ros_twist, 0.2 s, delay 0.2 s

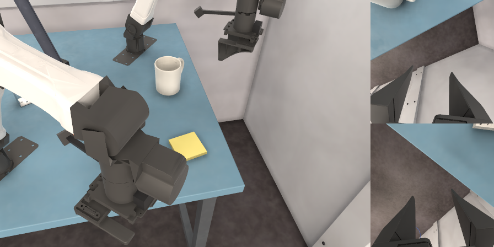R 399 -296 115, -4 -1 -100, 3 100 -1, 75. L 397 296 108, 2 1 -100, -5 100 1, 75. Camera 633 -490 622, -28 63 -72, 89 45 4

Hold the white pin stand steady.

right_twist: {linear: {x: -0.025, y: 0.008, z: -0.009}, angular: {x: 0.06, y: -0.05, z: 0.11}}
right_gripper: {position: 0.075}
left_twist: {linear: {x: -0.005, y: -0.014, z: 0.021}, angular: {x: -0.04, y: -0.01, z: -0.14}}
left_gripper: {position: 0.075}
